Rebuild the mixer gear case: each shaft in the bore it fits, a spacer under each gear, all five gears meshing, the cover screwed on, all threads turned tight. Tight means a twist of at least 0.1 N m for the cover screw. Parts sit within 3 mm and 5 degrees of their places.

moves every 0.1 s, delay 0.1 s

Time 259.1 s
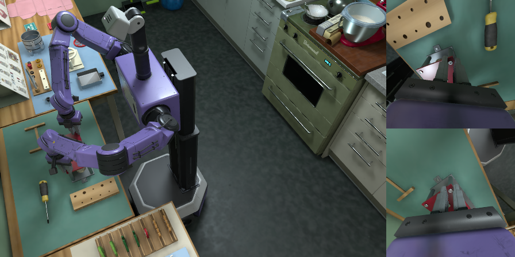C552 R365804477500600500599500511017e363705549 L367804425500600500400500501017e437720388

R500500500500434500500 L500499500500432500500
R500500500500434500500e483527511 L500500500500432500500
R500500500500433500500 L500500500500432500500
R500500500500433500500 L500500500500432500500e496478523
R500500500500433500500 L500499500500432500500
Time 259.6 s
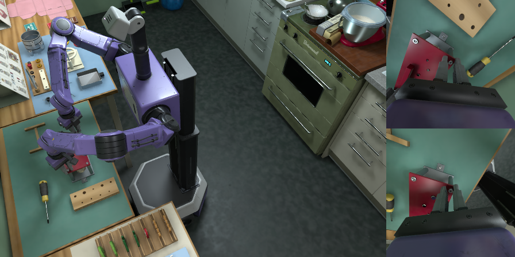C552 R365804477500600500547500588017e355717554 L367804425500600500444500417017e436710396

R500500500499433500500e489526508 L500499500500432500500
R500500500500433500500 L500499500500432500500
R500500501500433500500 L500500500500432500500e496482530
R500500501500433500500 L500500500500432500500
R500500500500434500500e492525505 L500500499500432500500
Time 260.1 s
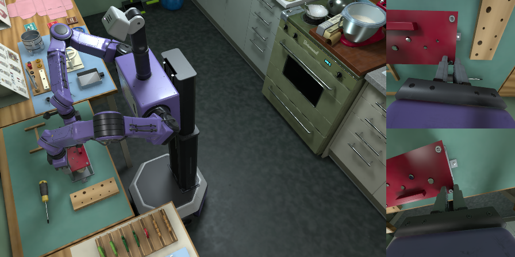C552 R365804477500600500454500589017e351727557 L367804425500600500539500408017e434701408

R500500500500433500500 L500500499500432500500
R500500500500445500500 L500499500500444500500
R500500500500465500500 L500499500500465500500
hold
hold
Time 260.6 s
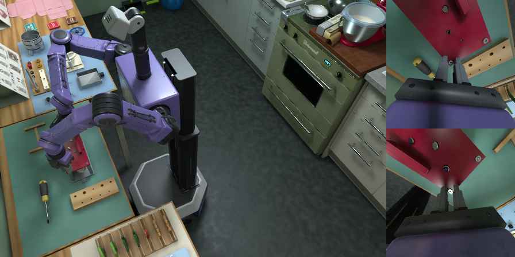C552 R365804477500600500403500524017e349735558 L367804425501600500595499470017e432696421

hold
hold
R500500500500500500483 L500500501500500500483
hold
R500500500
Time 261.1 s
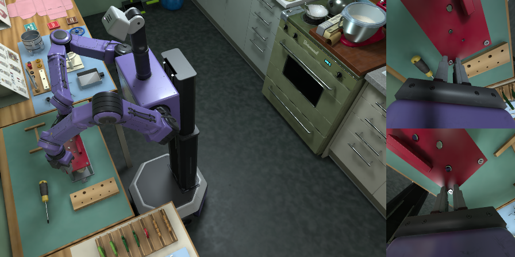C552 R365804477500600500402500520010e348735558 L367804425501600500596499474010e432696421

hold
R500500500500504500500 L500500500500504500500
R500500500499522500500 L500500500500522500500e503504485
R500500500499543500500e503489500 L500500500500543500500
R500500500500559500500 L500500500501559500500
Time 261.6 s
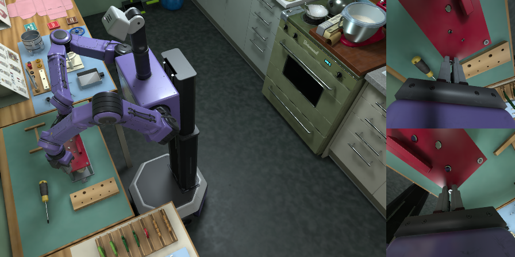C552 R365804477500600500403500526010e349735558 L367804425500600500595499468009e432696420

R500500500500565500500 L501500500501566500500
R500500500500566500500e507478496 L501500500501568500500
R500500500500567500500 L501500500500568500500
R500500500500567500500 L501500500500568500500e505522466
R501500500500567500500 L501500500500568500500
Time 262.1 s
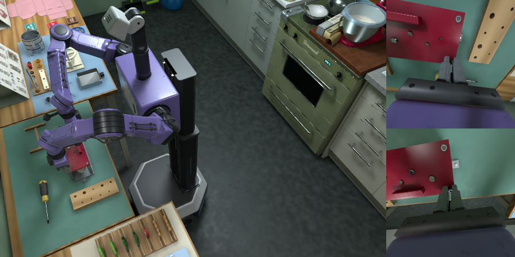C552 R365804477500600500460500592010e351726557 L367804425500600500532500405009e434702407

R501500500500567500500e510477493 L501500500500568499500
R501500500500567500500 L501500500500568499500
R501500500500567500500 L501500500500568499500e503525475
R501500500500567500500 L501500500501568500500
R501500500500567500500e516476489 L501500500501568500500
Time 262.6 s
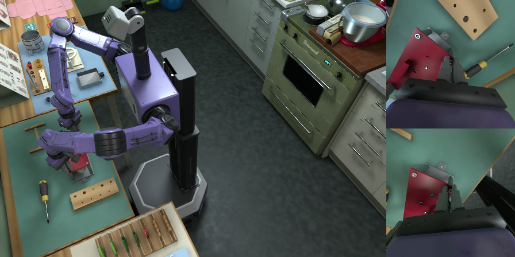C552 R365804477500600499554501584010e356716554 L367804425500600499439500421009e436711395

R501500500500567499500 L500500499500568500500
R501500500500567499500 L500500499500568500500
R501500500500566499500e521475485 L500500499500568500500e502524485
R501500500501567500500 L500500499500568500500
R501500500501567500500e524477482 L500500499500568500500
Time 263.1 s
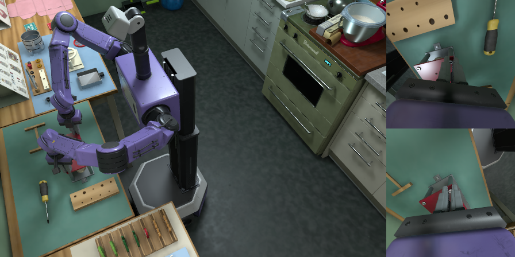C552 R365804477500600499600500504010e364705549 L367804426500600500400500508009e437721388

R500500500501567500500 L500500499500568500500
R500500500500566500500 L500500499500568500500e501523490
R500500500500566500500 L500500499500568500500
R500500500500567500500 L500500500500568500500
R500500500500567500500e531483477 L500500500500568500500e501521493
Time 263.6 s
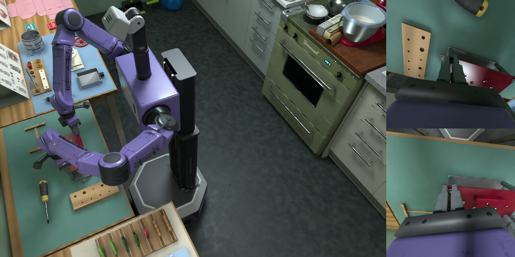C552 R365804477500600500560500420010e375696542 L367804425500600500452500588009e437730383

R500500500501567500500 L500500500500568500500
R500500500501566500500 L500500500501568500500
R500500500501567500500e531491477 L500500500501568500500
R500500500501567501500 L500500500501568500500
R500500500501563501500 L500500500501564500500e501519496
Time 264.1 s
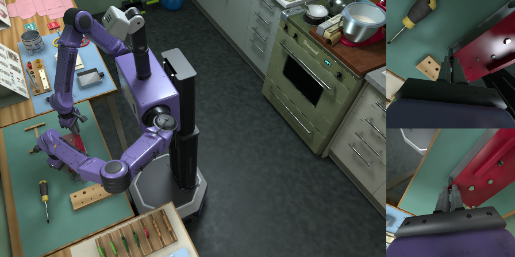C552 R365804477501600500467500406010e388689532 L367804425500600500546500589009e437738381

R500500500501545501500 L500500500501546500500
hold
L500500500500508500500
hold
hold
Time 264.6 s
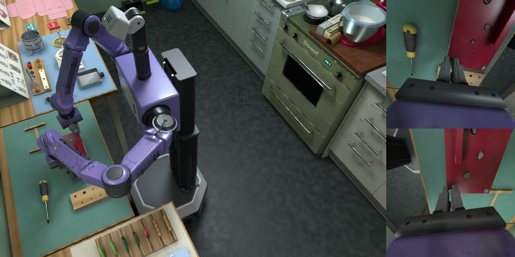C552 R365804477500600501420500440010e396688526 L367804425500600500588500547009e437743380

R500500500500500500510 L500500500500500500510
R500500500500500500507 L500500500500500500508
hold
hold
R500500500499496500500 L500500501500497500500
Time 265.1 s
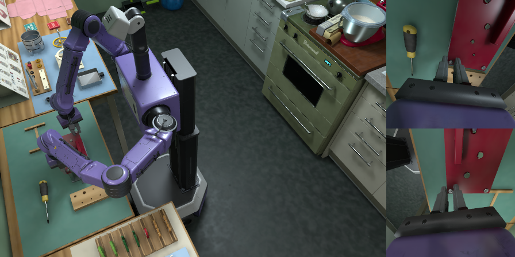C552 R365804477500600501420500440017e396688526 L367804425500600500588500547017e437743380

R501500500499478500500 L500500501500478500500
R501500500500458500500e479503516 L500500501500457500500e500490502
R500500501500442500500 L500500500500440500500
R499500501500435500500 L500500500500434500500
R499500500500433500500 L500499500500432500500e500482504
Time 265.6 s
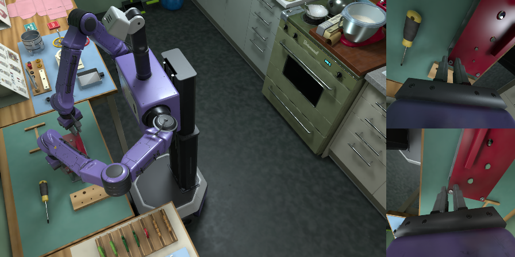C552 R365804477500600500447500415017e391689530 L367804425500600500565500576017e437740380

R500500500500433500500 L500499500500432500500
R500500500500433500500e467514522 L500500500500432500500
R500500500500433500500 L500500500500432500500
R500500500500433500500 L500500500500432500500e499481507
R500500500500433500500 L500499500500431500500
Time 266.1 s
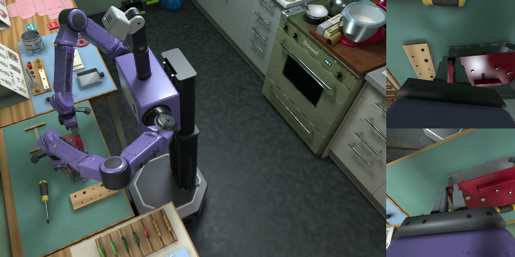C552 R365804477500600500541500409017e377694539 L367804425500600500472500596017e437732382

R500500500500434500500e470523521 L500500500500432500500
R500500500500434500500 L500500500500432500500
R500500500500434500500 L500500500500432499500e498480511
R500500500500433500500 L500499500500432499500
R500500500500433500500e477527516 L500499500500431500500
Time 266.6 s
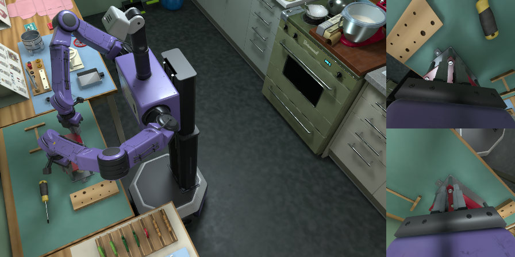C552 R365804477500600500598500482017e365703547 L367804425499600500405500530017e437723386

R500500500500433500500 L500500500500432500500
R500500500500433500500 L501500500500432500500e498478517
R500500500500433500500 L500500500500432500500
R500500500499433500500e485527511 L500499500500432500500e497478519
R500500500499433500500 L500499500500432500500
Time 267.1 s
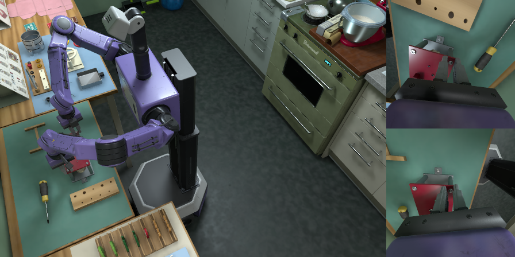C552 R365804477500600500570500572017e357714553 L367804425500600500423500436017e436714393

R500500501500433500500e487526509 L500499500500432500500
R500500501500433500500 L500500500500432500500
R500500500500433500500 L500500500500432500500e496480527
R500500500500433500500 L500500500500432500500
R500501500500433500500e491526505 L501500500500432500500
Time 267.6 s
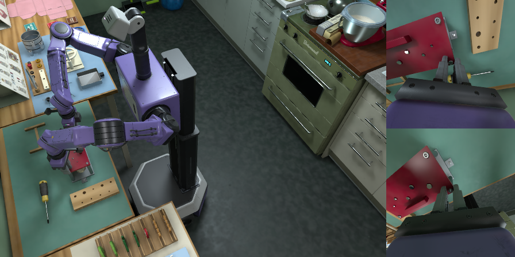C552 R365804477500600500480500598017e352725557 L367804425500600500511500401017e435704404

R500501500500433500500 L500500499500432500500
R500500500499434500500 L500499500500432500500
R500500500499437500500 L500499500500435500500e496488531
R500500500500455500500 L500499500500454500500
R500500500500475500500 L500500500500475500500
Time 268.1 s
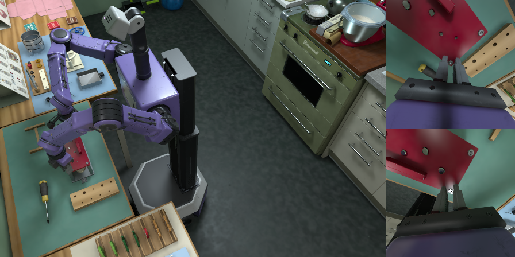C552 R365804477500600500408500540017e349734558 L367804425500600500589500454017e433697418

hold
hold
hold
hold
R501500500500501500483 L501499500500500500483
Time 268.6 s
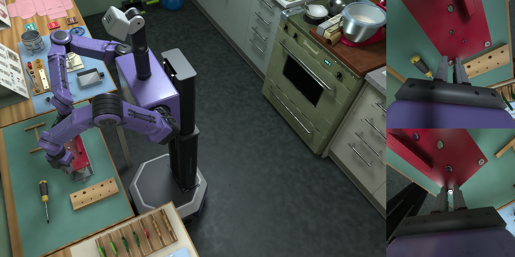C552 R365804477500600500402500518017e348736559 L367804425500600500597500475017e432696420

hold
R500500500
hold
R500500500500511500500 L500500500500512500500
R500500500500532500500e502492499 L500500500500533500500
R500500500500552500500 L500500500500553500500
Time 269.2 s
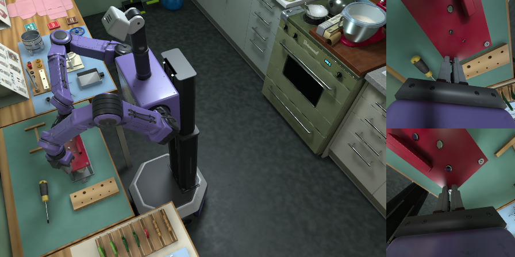C552 R365804477500600500403500525010e349735558 L367804425500600500595500469009e432697418

R500500500500563500500e505481497 L500500500500564500500
R500500500500566500500 L500500500501567500500
R500500500500567500500e507478495 L500500500501568500500e505519464
R500500500500567500500 L500500500501568500500
R500500500501567500500e509477493 L500500500501568500500
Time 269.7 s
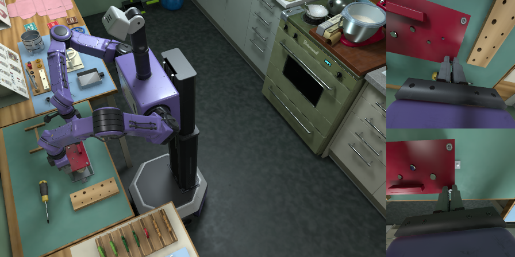C552 R365804477500600499450501587010e351728558 L367804425500600500542500409009e434701408

R500500500501567500500 L500500500500568500500
R500500500501567500500e511477492 L500500500500568500500e504525472
R500500500500567500500 L500500500500568500500
R500500500500567500500 L500500500500568500500
R500500500500567500500e515474489 L500500500501568500500e503525479
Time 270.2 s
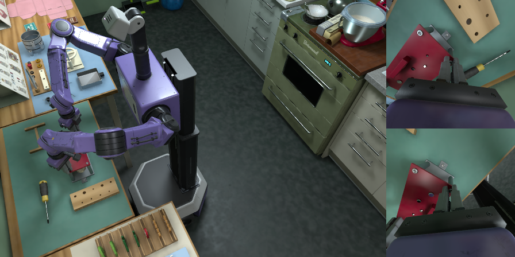C552 R365804477500600500544500590010e355718555 L367804425500600499447499415009e436711396

R500500500501567500500 L500500500501568500500
R500500500501567500500e517475487 L500500500500568500500e502525481
R500500500501567500500 L500500500500568500500
R500500500500567500500e521475485 L500500500500568500500
R500500500500567500500 L500500500500568500500
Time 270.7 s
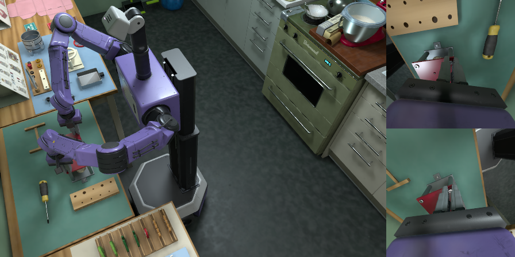C552 R365804477500600500599500514010e362707550 L367804425500600500400500497009e437721388

R500500500500567500500e525477483 L500500500500568500500e502523489
R501500500500567500500 L500500500500568500500
R501500500500567500500 L500500500500568500500
R501500500500567500500e530480479 L500500500500568500500e501522492
R501500500501567500500 L500500500500568500500
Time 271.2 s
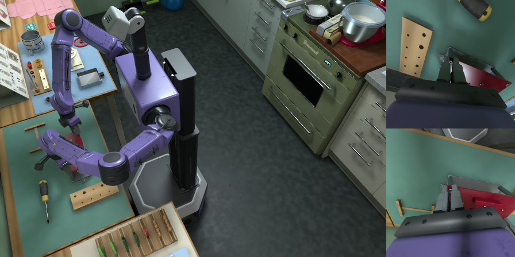C552 R365804477500600500567500426010e373697543 L367804425500600500443500582009e437729383

R501500500501567500500 L500500500500568500500
R501500500501567500500e531487477 L500500500500569500500e501520494
R501500500500567501500 L500500500501569500500
R501500500500567501500 L500500500501568500500
R501500500500567500500 L500500500501568500500e499520497
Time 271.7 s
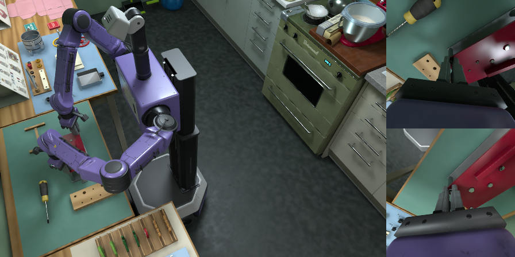C552 R365804477500600500476500403009e386690533 L367804425500600500537500593009e437738381

R501500500500555500500 L500500500500556500500
R501500500500534500500 L500500500500535500500
hold
L500500500500504500500
hold
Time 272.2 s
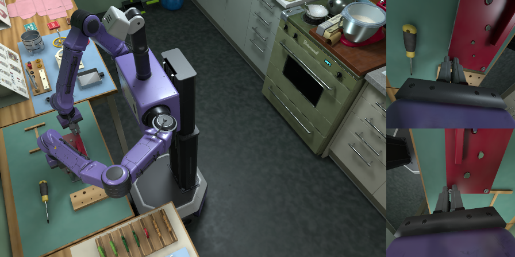C552 R365804477500600500419500441009e395688526 L367804425500600500588500547009e437743380

hold
R501500500500499500510 L500500500500500500510
R501500500500499500508 L500500500500500500508
hold
hold
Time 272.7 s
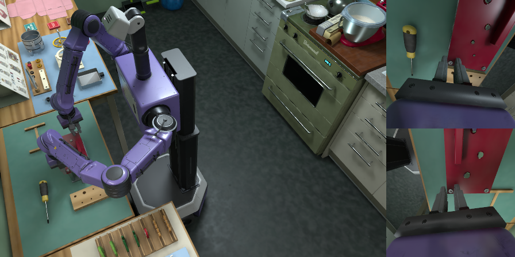C552 R365804477500600500419500441017e396688526 L367804425500600500588500547018e437743380

R500500500500496500500 L500500500500497500500
R500500500500478500500e487502508 L500500500500478500500
R500500500500458500500 L500500500500457500500
R500500500500441500500 L500500500500440500500e501485502
R499500501500435500500 L500500500500434500500
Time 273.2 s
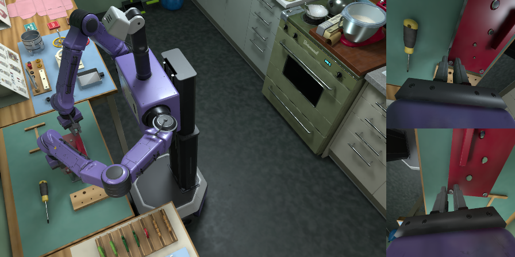C552 R365804477500600500433500426017e393689529 L367804425500600500578500563017e437742380

R499500500500433500500e467510523 L500500500500432500500
R500500500500433500500 L500500500500432500500
R500500500500433500500 L501500500500432500500e500482505
R500500500500434500500 L500500500500432500500
R500500500500434500500e468520522 L501500500500432500500e499483506
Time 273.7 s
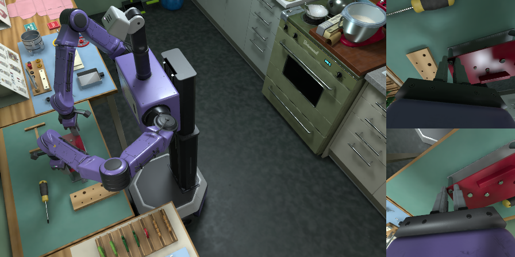C552 R365804477500600500523500403017e379693538 L367804425500600500492500600017e437734382

R500500500500434500500 L500500500500432500500
R500500500500433500500 L500500501500432500500
R500500500500433500500e473524518 L500500501500432500500e498479510
R500500500500433500500 L501500500500431500500
R500500500500434500500e475527517 L500500500500432500500e498480512
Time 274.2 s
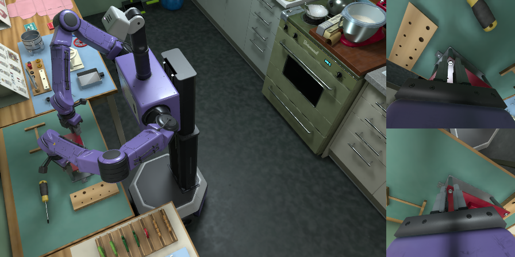C552 R365804477500600500593500464017e367701546 L367804425500600500412500548017e437725385

R499500500500434500500 L500500500500432499500
R499500500499433500500 L500500500500432499500e497479515
R499500500499433500500 L500500500500432500500
R500500500500433500500e483527512 L500500500500432500500
R500500500500433501500 L500500500500432500500
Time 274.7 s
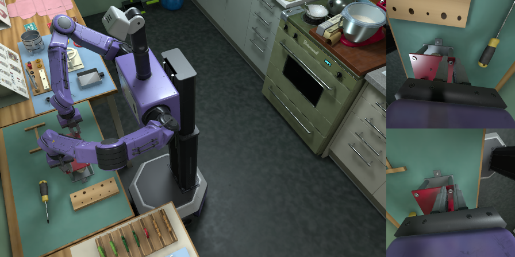C552 R365804477500600500583500556017e358713553 L367804425500600500412500453017e436716391

R500500500500433501500 L500500500500432500500e497478521
R500500500500433500500 L500500500500432500500
R500500500500434500500e489525507 L500500500500432500500
R500500500500434500500 L500500500500432500500
R500500500500433500500 L500500500500432500500e495480529
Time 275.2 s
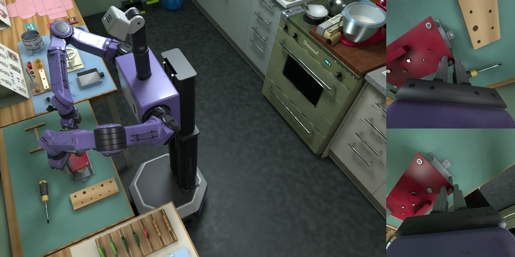C552 R365804477500600500500500600017e352723556 L367804425500600500490500400017e435707400

R500501500500433500500 L499500500500432500500
R500501500500433500500e492526505 L499500500500432500500
R499501500500433500500 L499500499500432500500
R500500500500437500500 L500500499500435500500e495488531
R499500500500455500500 L500500499500454500500
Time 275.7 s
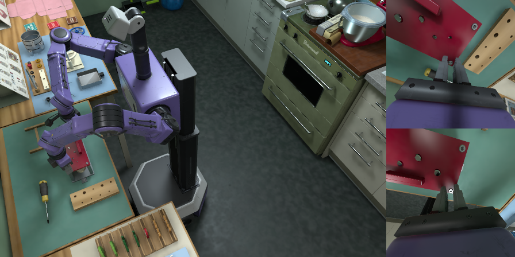C552 R365804477500600500412500548017e349735558 L367804425500600500584500445017e433697416

R500500500500476500500 L500499500500475500500
R500500499 L500500500
R501500499500498500500
hold
R500500500
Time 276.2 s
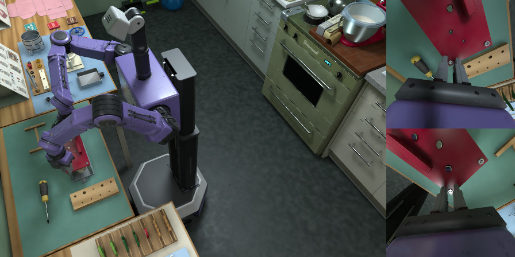C552 R365804477500600500402500520017e348736558 L367804425500600500597500474017e432697419

hold
R500500500500500500483 L500500500500500500483
hold
hold
hold
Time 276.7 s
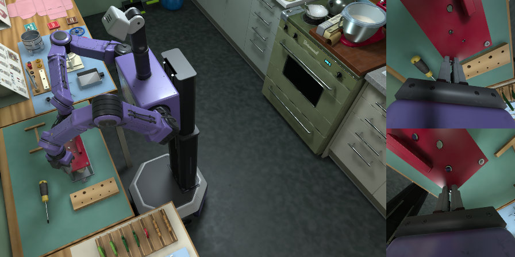C552 R365804477500600500402500519010e348736558 L367804425500600500597500474009e432697419

R500500500500512500500 L500500500500512500500
R500500500500533500500 L500500500500533500500
R500500500500552500500e504484499 L500500500500553500500
R500500500500563500500 L500500500500564500500
R500500500500566500500 L500500500501568500500e506518464
R500500500500567500500e507477496 L500500500501568499500
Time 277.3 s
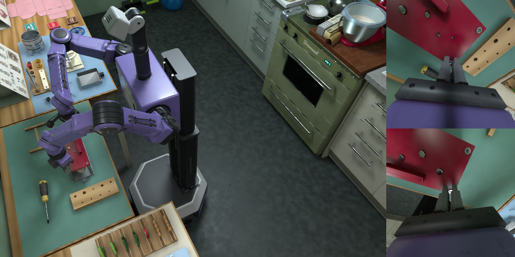C552 R365804477500600500422500562010e349732558 L367804425500600499573500432009e433699413

R501500500500567500500 L500500500500568499500
R501499500500567500500e508478495 L500500500500568500500e505522469
R501499500500567500500 L500500500500568500500
R501499500500567500500 L500500500501568500500
R501499500500567500500e512476492 L500500500501568500500e504525475
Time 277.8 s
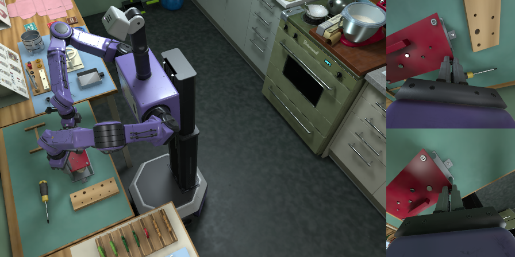C552 R365804477500600500507500600010e353722556 L367804425500600499483499401009e435707400

R501499500500567500500 L500500500501568500500
R501499500500567500500 L500500500500568500500e503525478
R501499500500567500500 L500500500500568500500
R501500500500567500500e517475488 L500500500500568500500
R501500500500567500500 L500500500500568500500
